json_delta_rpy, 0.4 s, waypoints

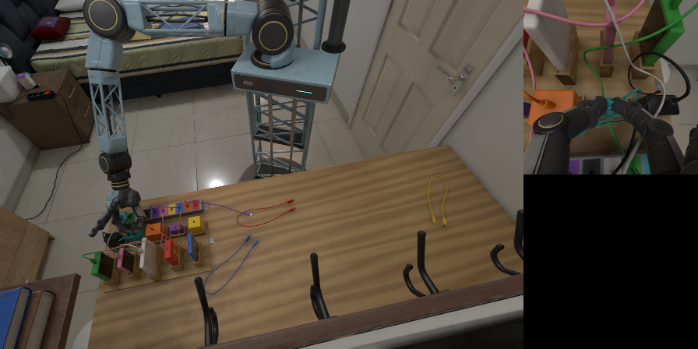R 694 -404 105, 59 22 -77, 42 -91 6, 1, tips 0 -16 175, 30 125 157, 0 9 179, -30 124 158. Camera 904 253 1016, -54 -21 -81, -31 95 -4

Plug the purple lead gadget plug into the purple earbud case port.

{"arm": {"position": {"x": 0.1, "y": -0.2, "z": -3.2}, "grip": 0.00, "thumb": {"thumb_x": 0.0, "thumb_y": 30.6, "thumb_z": -16.7}, "index": {"index_x": 0.0, "index_y": 0.7, "index_z": -0.5}, "middle": {"middle_x": 0.0, "middle_y": -47.9, "middle_z": -34.4}, "ring": {"ring_x": 0.0, "ring_y": 2.3, "ring_z": -2.8}}}
